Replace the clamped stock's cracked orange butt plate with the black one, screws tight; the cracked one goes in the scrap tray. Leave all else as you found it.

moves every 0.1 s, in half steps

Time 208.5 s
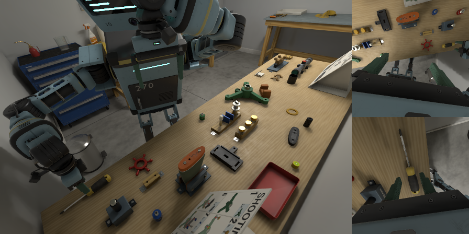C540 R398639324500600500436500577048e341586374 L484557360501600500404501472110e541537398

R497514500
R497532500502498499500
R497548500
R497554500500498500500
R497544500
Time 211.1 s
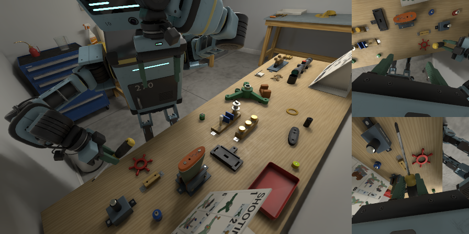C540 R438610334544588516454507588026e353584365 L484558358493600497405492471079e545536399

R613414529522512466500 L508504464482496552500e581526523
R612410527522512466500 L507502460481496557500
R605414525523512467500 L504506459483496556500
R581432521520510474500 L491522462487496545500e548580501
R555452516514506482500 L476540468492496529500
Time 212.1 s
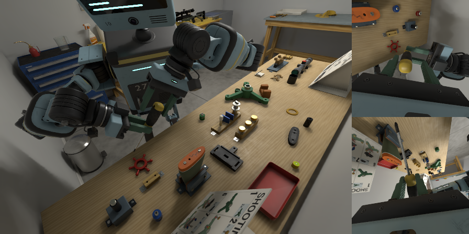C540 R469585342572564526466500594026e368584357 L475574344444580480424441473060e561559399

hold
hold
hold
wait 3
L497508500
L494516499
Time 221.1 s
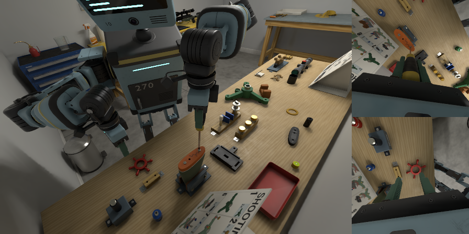C540 R440611341500600500435500576046e367574357 L510583340500600500535500594029e550529406

L502500499499614498500e510518493
L500500500499614498500
L500498500498616501500
L500500500500616500500
L500500500500614500500e506516495
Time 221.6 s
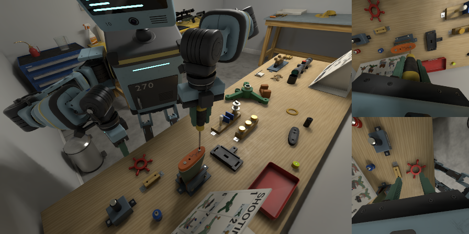C540 R440611341500600500435500576046e367574357 L510583339500600500599500514029e553534404

L500502500500616500500
L500500500498616501500
L500502500498614501500
L500500500498614501500e504512495
L500500500500616500500
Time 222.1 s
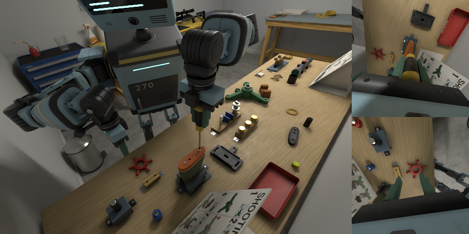C540 R440611341500600500435500576046e367573357 L510583339500600500560500420029e554539402

L500498500499616498500
L500502500499616498500
L500500500500616500500
L500500500500616500500
L500500500500616500500e503512498
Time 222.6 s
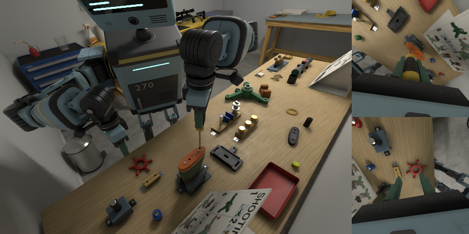C540 R440611341500600500435500576046e367573357 L510583339501600500458500409029e555543400

L498500501498614501500
L498502501500614500500
L501508502500616500500
L500512500500610500500e502512496
L500510500500568500500e504504502
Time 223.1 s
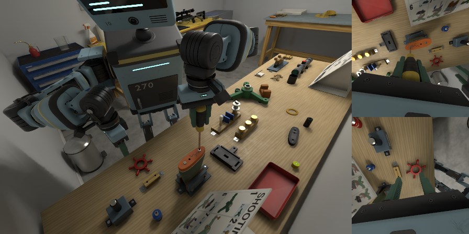C540 R440611341500600500435500576046e367573357 L510584339500600500401500487029e556547400

hold
L500506500500504500500
hold
hold
L502504499502452499500
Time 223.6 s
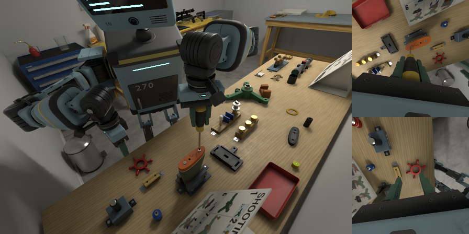C540 R440611341500600500435500576046e367574357 L510584340500600500401500488029e556547400

L500504497502404499500
L502504499502384499500
L500504500502382499500
L500504500502382499500
L500504500502382499500e499484506
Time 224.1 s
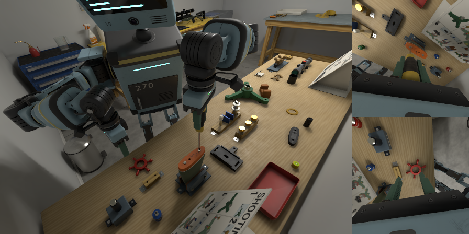C540 R440611341500600500435500576046e367574357 L510584339500600500460500408029e555545400

L502504499502382499500
L502504499502382499500
L502504499502382499500
L500504500502382499500e496480508
L500504500502382499500
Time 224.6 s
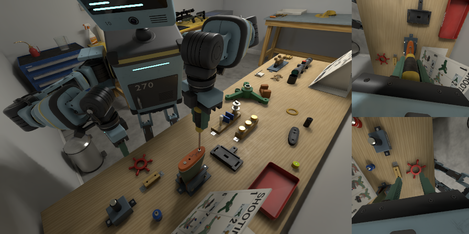C540 R440611341500600501435500576046e367573357 L510584339499600500563501422029e555540402

L500504500502384499500
L500504500502384499500
L500504500502384499500
L500504500502384499500
L500504500502384499500e492478509
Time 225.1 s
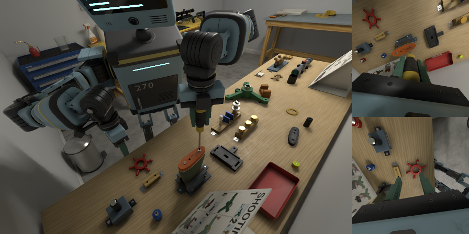C540 R440611341500600500435500576046e367574357 L510584339500600500599500517029e553536403

L500504500502382499500
L500504500502382499500
L500504500502384499500
L500504500500384500500
L498504501500384500500e486474508
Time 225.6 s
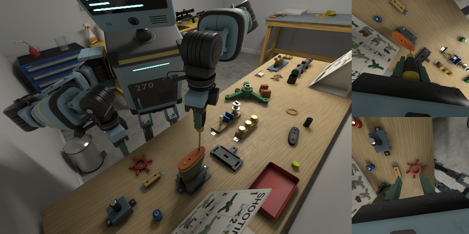C540 R440611341500600500435500576046e367574357 L511584340500600500532500595029e551531405

L499502498502392499500
L499496498502430499500
L500490500500482500500
L500488500498544501500
L501492502498590501500
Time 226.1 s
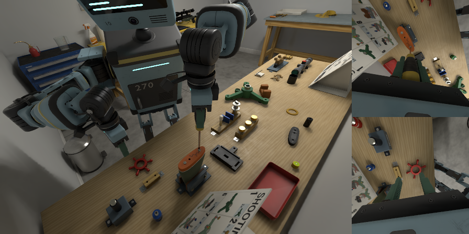C540 R440611341500600500435500576046e367573357 L510583340500600500515500599029e549528406

L500500500500612500500
L502500499500614500500
L502500499500616500500e508518494
L500500500497616500500
L500500500497614500500
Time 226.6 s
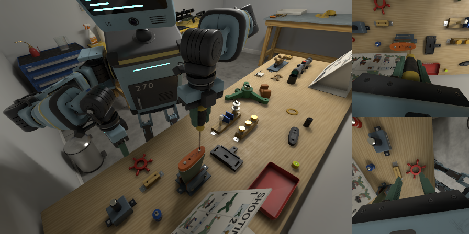C540 R440611341500600500435500576046e367574357 L510583339500600500594500535029e552533404

L500498500500614500500
L500502500500616500500
L499502498498616501500e505516494
L500500500498616501500
L500498500500614500500
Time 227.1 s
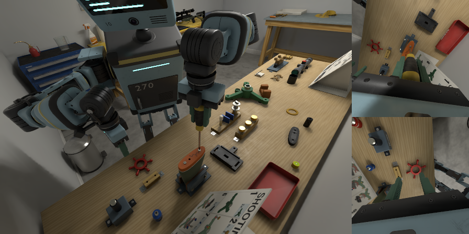C540 R440611341500600500435500576046e367574357 L510583339500600500576500435029e554538402

L500500500499616498500
L500500500500616500500e501512494
L500500500500616500500
L500500500498614501500
L500502500498616501500
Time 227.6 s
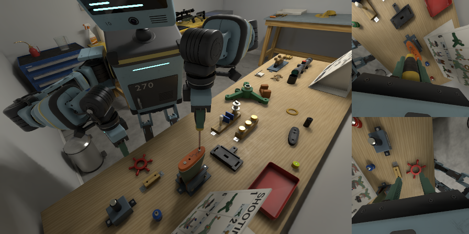C540 R440611341500600500435500576046e367573357 L510583339500600500479500402029e555542401

L500500500500616500500
L498500501500616500500e500508497
L498502501500614500500
L500506500497614500500
L500512500498608501500
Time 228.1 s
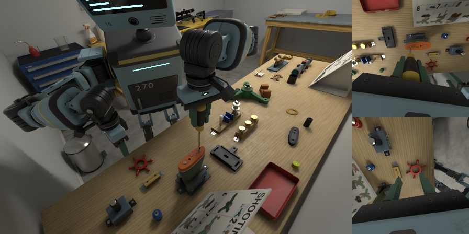C540 R440611341500600500435500576046e367574357 L510584339500600500404500471029e555546400

L503510500500568500500
L500506500
hold
hold
L500504500502454499500
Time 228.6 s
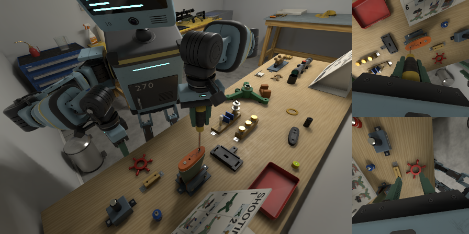C540 R440611341500600500435500576046e367574357 L510584339500600500401500487029e556548399

L500504500502406499500e498486504
L500504500502384499500
L500504500502382499500
L502504499502382499500
L502504499502384499500
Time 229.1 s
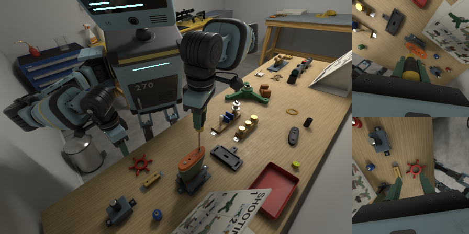C540 R440611341500600500435500576046e367573357 L510584339500600500461500408029e555544400

L502504499502384499500
Re502500499 L500504500502384499500e498482507
L500504500502382499500
L500504500502382499500
L500504500502384499500
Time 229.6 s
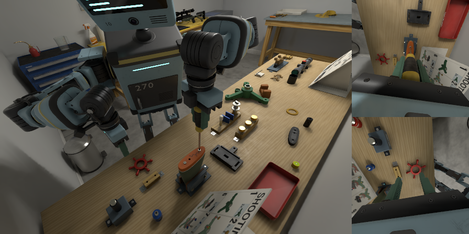C540 R440611341500600500435500576046e367574357 L510584339499600500562501422029e555541401

L500504500502384499500
L500504500502382499500e496482508
L500504500502382499500
L500504500502384499500
L500504500502384499500
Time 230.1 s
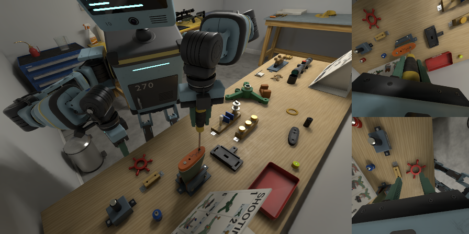C540 R440611341500600500435500576046e367573357 L510584339500600500598500517029e553536403

L500504500502384499500e492478509
L500504500500384500500
L500504500500384500500
L499504498502384499500
L499504498502384499500
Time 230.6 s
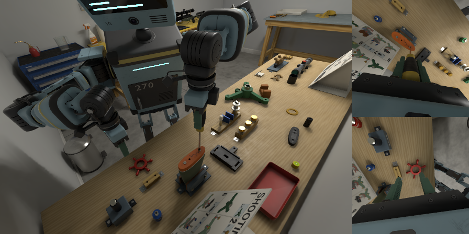C540 R440611341500600500435500576046e367573357 L510584340500600500542500591029e551531405

L499502498502392499500e483474511
L500496500500432500500
L500488500500482500500
L500488500500544500500
L500494500498590501500
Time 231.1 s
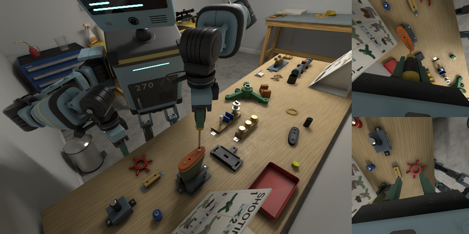C540 R440611341500600500435500576046e367573357 L510583340500600500515500599029e549528406

L502500499498610501500
L502498499499614498500
L500500500499616498500
L500500500500616500500
L500500500498616501500e508516494
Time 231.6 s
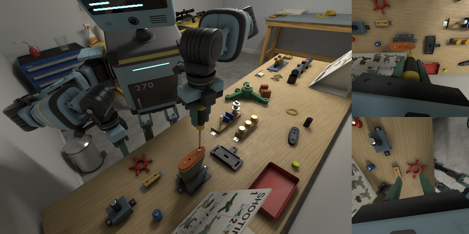C540 R440611341500600500435500576046e367573357 L510583339500600500594500535029e552534404

L500500500498614501500
L500500500500616500500
L500502500500616500500
L499500498498614501500
L500500500498614501500e505512496
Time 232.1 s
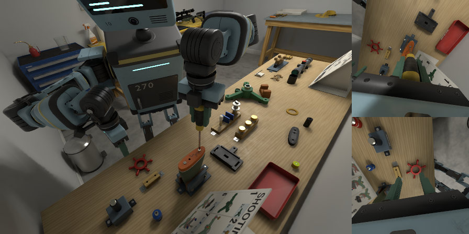C540 R440611341500600500435500576046e367573357 L510583339499600500576500435029e554539402

L500500500500616500500
L500500500499616498500
L500502500500616500500
L500500500498614501500
L500500500498614501500
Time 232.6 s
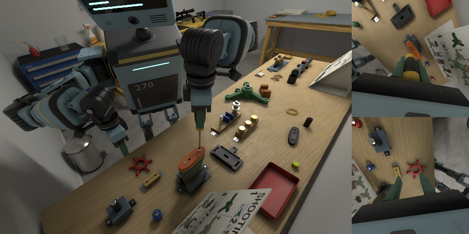C540 R440611341500600500435500576046e367573357 L510583339500600500479500402029e555543401

L498500501500616500500e500508497
L498500501499616498500
L500500500499616498500
L500506500500616500500
L501514502500606500500
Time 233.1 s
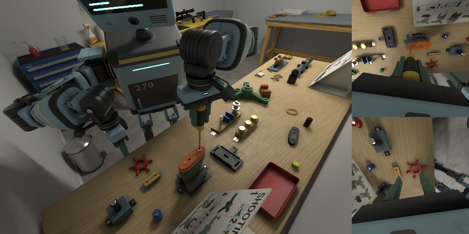C540 R440611341500600500435500576046e367573357 L510584339500600500404500471029e555546399

L501510502500568500500
L500506500500526500500
hold
L500504500
L500504500500492500500
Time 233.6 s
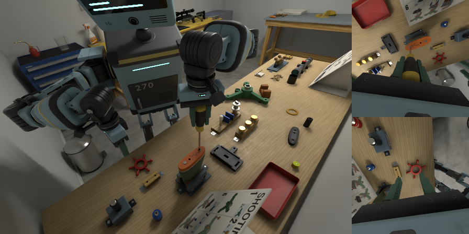C540 R440611341500600500435500576046e367573357 L510584339500600500400500491029e555548399

L502504499502452499500e498488504
L502504499502408499500
L500504500502386499500
L500504500502384499500
L502504499502384499500
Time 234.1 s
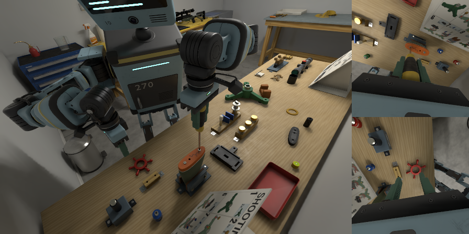C540 R440611341500600501435500576046e367573357 L510584339500600500442500418029e555545400

L502504499502384499500
L500504500502382499500
L500504500502382499500e499484506
L502504499502384499500
L502504499502384499500
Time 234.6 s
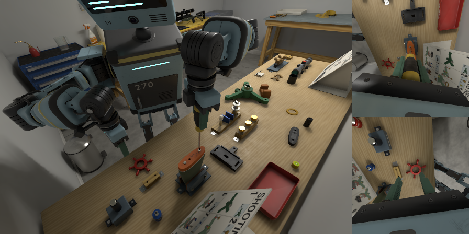C540 R440611341500600500435500576046e367573357 L510584339499600500544501410029e555542401

L500504500502382499500
L500504500500382497500e495482506
L500504500502384499500
L500504500502384499500
L500504500502384499500e495478509
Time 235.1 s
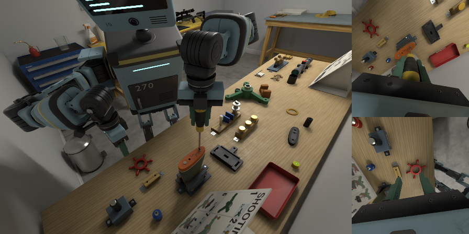C540 R440611341500600500435500576046e367574357 L510584339500600500600500496029e554538402

L500502500502384499500
L500502500502384499500
L500502500502384499500
L500502500500384500500
L498502501500386500500
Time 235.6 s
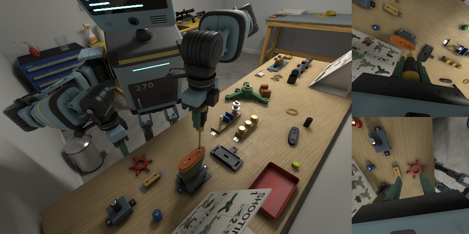C540 R440611341500600500435500576046e367574357 L511584340500600500551500586029e552533404

L497502500502384499500e485474509
L499502498502392499500
L499496498500432500500
L500488500500482500500
L500488500500544500500
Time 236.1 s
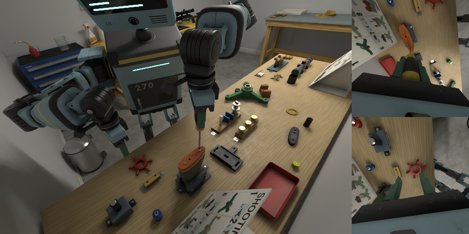C540 R440611341500600501435500576046e367573357 L510583339500600500497500600029e549528406

L500494500498592501500
L502500499498612501500
L502500499500614500500
L500500500499616498500
L500500500497616500500e506512495
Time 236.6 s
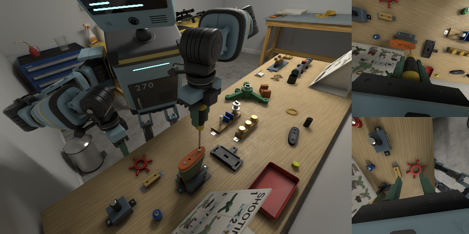C540 R440611341500600500435500576046e367573357 L510582339500600500584500554029e552534404

L500500500498614501500
L500500500500614500500
L502500499500616500500
L502500499500616500500
L500500500498614501500
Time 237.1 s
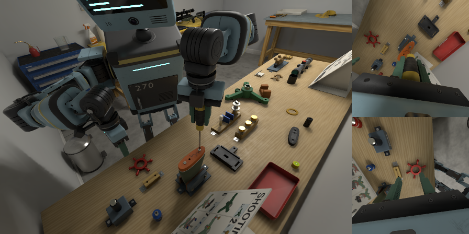C540 R440611341500600500435500576046e367573357 L510582339500600500588500452029e554538402

L500500500498614501500e505514496
L500500500500616500500
L500500500499616498500
L498500501498616501500
L500500500500614500500e500508497
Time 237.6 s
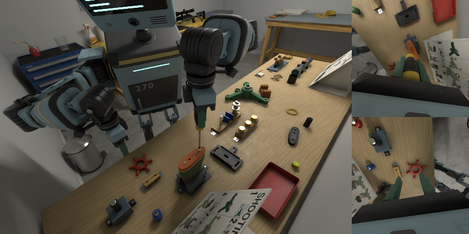C540 R440611341500600500435500576046e367574357 L510582339500600500500500400029e555543401

L500500500500614500500
L500500500498616501500
L498502501500616500500
L500500500499616498500
L500506500500616500500
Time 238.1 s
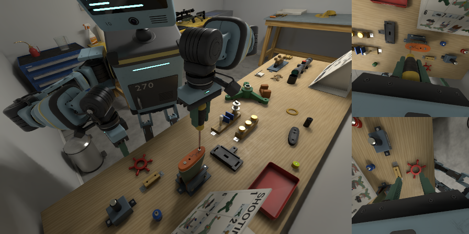C540 R440611341500600500435500576046e367573357 L510583339501600500412500452029e555546399

L501514502500608500500e507514500
L500510500500566500500e504504502
L500506500500524500500
hold
hold
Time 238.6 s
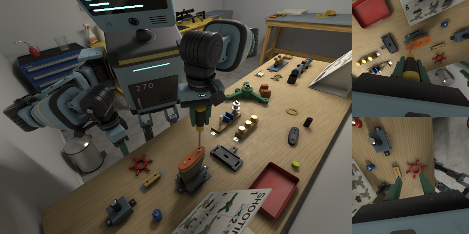C540 R440611341500600500435500576046e367574357 L510584339500600500400500491029e555547399

L500504500500452500500
L500504500502406499500
L500504500502386499500
L502504499502382499500
L502504499500382500500
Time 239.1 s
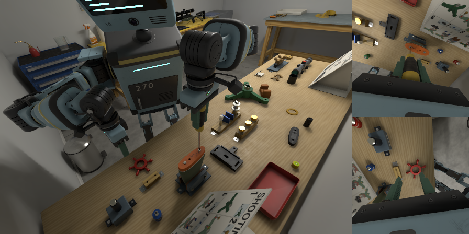C540 R440611341500600500435500576046e367574357 L510584339500600500442500418029e555546400

L502504499500382500500
L502504499502382499500e499484506
L502504499502382499500
L500504500502382499500
L500504500502384499500
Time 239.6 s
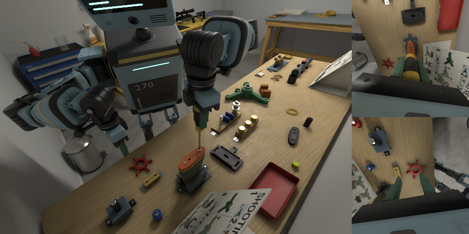C540 R440611341500600501435500576046e367573357 L510584339499600500545500410029e555542401

L500504500502384499500e495480506
L500504500502384499500
L500504500502382499500
L500504500502382499500
L500504500502382499500
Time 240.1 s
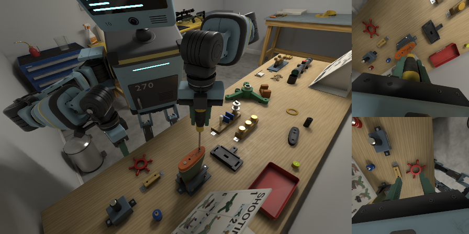C540 R440611341500600500435500576046e367573357 L510584339499600500600501496029e554538403

L500504500502384499500
L500504500502384499500
L500504500502382499500e492478509
L500504500502384499500
L500502500502384499500
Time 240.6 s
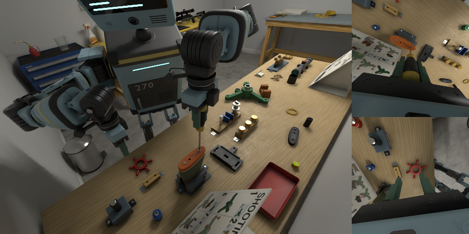C540 R440611341500600500435500576046e367573357 L510584339500600500551500586029e552533404

L500502500502384499500
L498502501502392499500
L498496501500432500500
L500488500500482500500
L500488500500544500500
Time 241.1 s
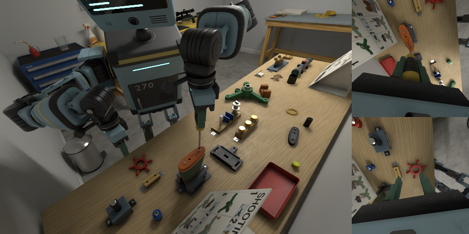C540 R440611341500600500435500576046e367573357 L510582340500600500497500600029e550529406

L500494500500592500500e505510496
L502500499500612500500
L502498499498614501500
L500500500498614501500
L500500500497616500500
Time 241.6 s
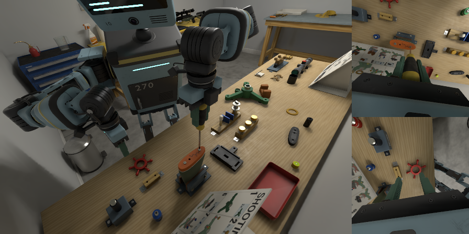C540 R440611341500600500435500576046e367573357 L510582339500600500584500554029e553534404

L499500498499616498500
L500500500500616500500e502514493
L500502500500614500500
L502500499498614501500
L500500500498616501500
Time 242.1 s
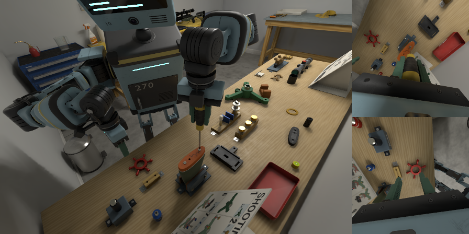C540 R440611341500600500435500576046e367573357 L510582339500600500588500453029e554539402

L500500500498616501500
L500500500500616500500e499508496
L500500500500616500500
L497500500499616498500
L500504500500616500500
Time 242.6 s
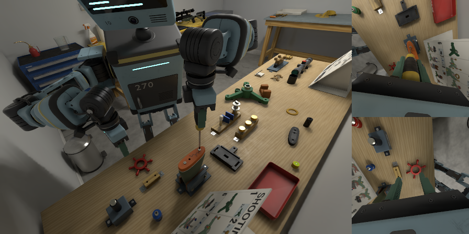C540 R440611341500600501435500576046e367573357 L510582339500600500500500400029e554542401

L500498500498616501500
L500500500498616501500
L500500500500616500500
L498500501500614500500
L498506501500614500500
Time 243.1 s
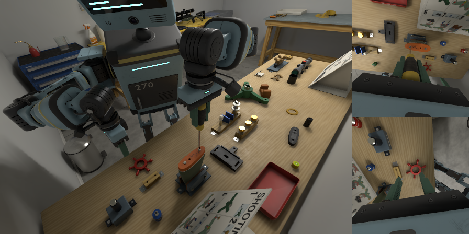C540 R440611341500600500435500576046e367573357 L510582339500600500412500452029e555546399

L501512502498608501500e506512498
L500510500500568500500e505504504
L500506500500524500500
hold
hold
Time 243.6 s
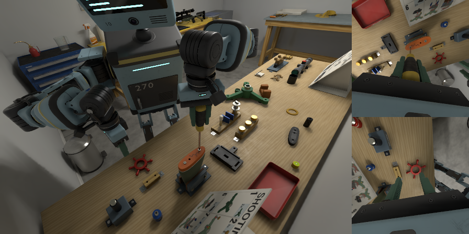C540 R440611341500600500435500576046e367573357 L510584339500600500400500491029e555547399

L500504500502452499500
L500502500502404499500
L500502500502382499500
L500502500502380499500
L502502499500380500500
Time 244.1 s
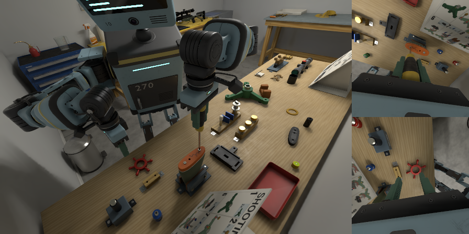C540 R440611341500600500435500576046e367574357 L510584339500600500444500417029e555546399

L502502499500382500500
L502502499500382500500e501486504
L500502500502382499500
L502502499502382499500
L502502499502382499500e496480508
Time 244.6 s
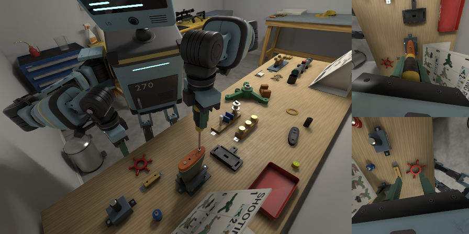C540 R440611341500600500435500576046e367573357 L510584339499600500548501412029e555543401

L500502500502382499500
L500502500500382497500
L500502500502382499500
L500502500500382500500
L500502500500384500500
